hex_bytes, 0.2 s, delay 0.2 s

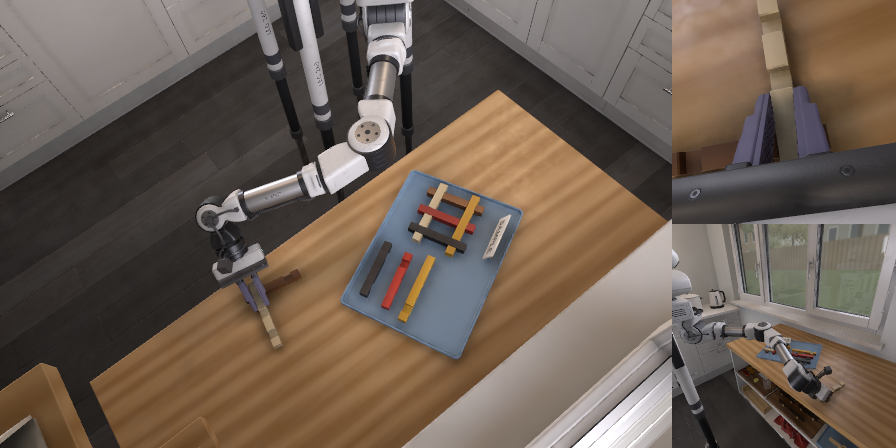R -311 1072 369, 31 69 -65, -91 0 -42, 17. Base. Camera 1092, -11 88 46, 99 13 0

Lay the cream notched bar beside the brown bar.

800800800800800800AC2800800800
